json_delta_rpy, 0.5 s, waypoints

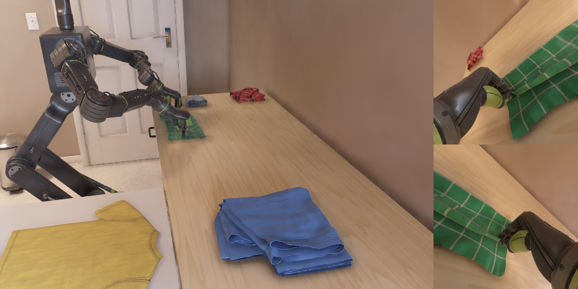R 473 -257 805, 14 0 -99, 99 -1 14, 0, tips 15 40 124, 21 51 126, 3 49 126, -12 47 122, -28 49 109. L 468 24 806, 13 1 -99, -99 -1 -13, 0, tips 17 -41 124, 22 -54 127, 3 -47 125, -13 -46 122, -28 -49 109. Base. Camera 315 -1762 1423, 18 89 -41, 98 -20 -2

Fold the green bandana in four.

{"right": {"position": {"x": -1.2, "y": 2.0, "z": -0.1}, "rotation": {"roll": -0.1, "pitch": 5.6, "yaw": 0.5}, "thumb": {"thumb_x": 1.1, "thumb_y": 0.0, "thumb_z": -3.0}, "index": {"index_x": -0.8, "index_y": 7.5, "index_z": -1.0}, "middle": {"middle_x": 0.9, "middle_y": 11.1, "middle_z": -1.5}, "ring": {"ring_x": -1.1, "ring_y": 16.7, "ring_z": 1.0}, "little": {"little_x": -1.5, "little_y": 15.7, "little_z": 1.0}}, "left": {"position": {"x": -0.1, "y": -0.9, "z": -1.0}, "rotation": {"roll": 0.1, "pitch": 5.5, "yaw": 0.4}, "thumb": {"thumb_x": -0.5, "thumb_y": 1.5, "thumb_z": -3.0}, "index": {"index_x": -1.0, "index_y": -6.1, "index_z": -1.0}, "middle": {"middle_x": 0.6, "middle_y": -14.1, "middle_z": 0.1}, "ring": {"ring_x": -1.0, "ring_y": -15.8, "ring_z": 1.0}, "little": {"little_x": -1.5, "little_y": -14.2, "little_z": 1.0}}, "base": {"forward": 0.1, "left": 0.0, "turn_left": 0.0}}
